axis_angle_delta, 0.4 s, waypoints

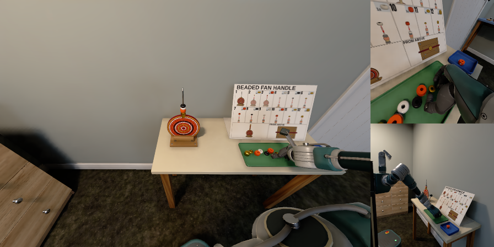R 269 -619 10, 42 3 -91, 3 -100 -1, 22, tips 17 21 107, 17 73 108, 7 44 74, -10 41 66, -22 39 60. Base. Head -25 42. Camera 126 -41 555, 67 -31 -67, -42 -91 0

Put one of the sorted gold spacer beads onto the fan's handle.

position: -0.1 -0.1 -0.7; gripper: 2.2; thumb: 0.0 0.0 0.0; index: 0.0 0.1 0.0; middle: 0.0 0.0 -0.1; ring: 0.0 0.0 -0.1; little: 0.0 0.0 0.0
base: 0.0 0.0 0.0
head: 0.1 0.0
